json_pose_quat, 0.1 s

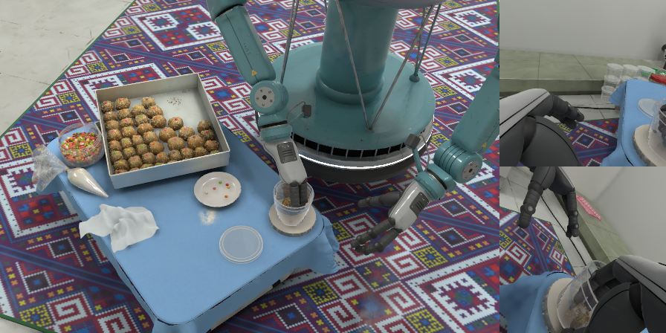R 403 -58 30, 10 6 -99, 83 54 11, 34, tips 16 22 124, 22 71 125, 4 72 125. L 428 92 37, 3 -75 -66, -100 -4 0, 95, tips 15 8 124, 21 -102 125, 4 -102 126. Camera 1102 39 851, -67 -18 -72, -28 96 2
{"right": {"position": [0.403, -0.058, 0.030], "rotation": [0.028, 0.475, 0.878, 0.048], "gripper": 0.034, "thumb": [0.016, 0.022, 0.124], "index": [0.022, 0.071, 0.125], "middle": [0.004, 0.072, 0.125]}, "left": {"position": [0.428, 0.092, 0.037], "rotation": [0.287, 0.655, -0.632, 0.298], "gripper": 0.095, "thumb": [0.015, 0.008, 0.124], "index": [0.021, -0.102, 0.125], "middle": [0.004, -0.102, 0.126]}}

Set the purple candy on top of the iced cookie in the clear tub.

{"right": {"position": [0.404, -0.058, 0.030], "gripper": 0.040, "thumb": [0.016, 0.019, 0.124], "index": [0.022, 0.074, 0.125], "middle": [0.004, 0.074, 0.125]}, "left": {"position": [0.428, 0.093, 0.038], "thumb": [0.015, 0.008, 0.125], "index": [0.022, -0.102, 0.126], "middle": [0.004, -0.101, 0.125]}}
